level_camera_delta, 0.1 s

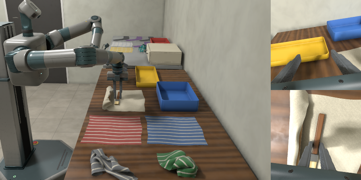R -97 660 1519, 1 100 0, 100 -1 0, 22. L -56 546 1787, 88 47 0, 0 0 -100, 100. Base. Camera 676, 1 37 93, 100 -2 0

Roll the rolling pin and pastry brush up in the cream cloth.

R500500500500500500510 L500500500 B500500500
